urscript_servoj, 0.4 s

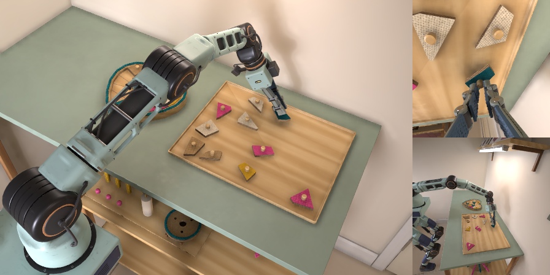R joints 11 69 13 45 -49 61 -92, 755 -219 60, 16 -52 -84, 96 30 0, 12. Torso joints 324. Base. Camera -189 -450 974, 58 30 -75, 50 -87 4
servoj([0.1915, 1.2017, 0.2252, 0.7775, -0.8569, 1.0683, -1.6122])
rq_move(232)
set_torso([0.324])
set_base([0.000, 0.000, 0.0000])

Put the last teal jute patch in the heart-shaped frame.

servoj([0.1227, 1.0271, 0.1754, 0.9934, -0.7769, 1.2335, -1.2757])
rq_move(255)
